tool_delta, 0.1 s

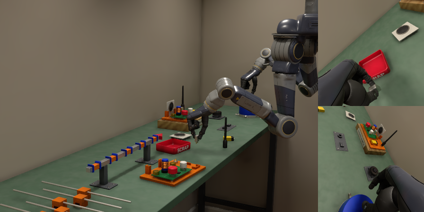R 501 395 2442, 0 100 0, -95 0 -30, 17, tips 15 25 124, 15 70 126, 6 43 74, -10 40 66, -21 39 59. L 158 458 1742, -2 100 1, 87 2 -49, 0, tips 16 -37 124, 17 -58 125, 6 -45 63, -10 -43 55, -22 -42 50. Base. Camera 533, 0 19 98, 100 -1 0

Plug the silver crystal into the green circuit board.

R500500500500500500499t500500500i500500500m500500500r500500500l500500500 L448506498500500501501t502485495i502516494m500500500r500501500l500500500 B500500500
